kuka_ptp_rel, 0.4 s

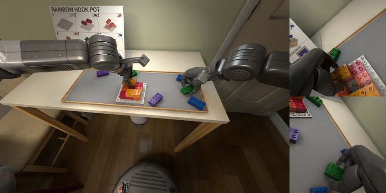R joints 125 52 -107 117 78 -54 41, 523 -149 849, 0 0 -100, 87 50 0, 25, tips 15 19 124, 15 75 125, 6 43 74, -10 40 66, -21 39 60. L joints 124 42 -101 117 68 -76 79, 530 126 869, 0 0 -100, -100 0 0, 16, tips 14 -25 123, 15 -67 125, 6 -45 63, -11 -42 56, -22 -42 51. Torso joints 136. Base. Head 6 39. Camera 194 8 1200, 60 9 -79, 11 -99 -3

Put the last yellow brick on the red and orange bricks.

R: PTP_REL {A1 0.24, A2 0.23, A3 0.09, A4 0.47, A5 -0.08, A6 -0.18, A7 0.24}
R: GRIP(24.5)
L: PTP_REL {A1 2.49, A2 -0.01, A3 -0.09, A4 -0.10, A5 2.33, A6 -0.33, A7 -0.61}
L: GRIP(20.2)
L: SET_thumb({thumb_x -1.4, thumb_y 7.7, thumb_z 0.9})
L: SET_index({index_x -0.6, index_y -8.5, index_z 1.2})
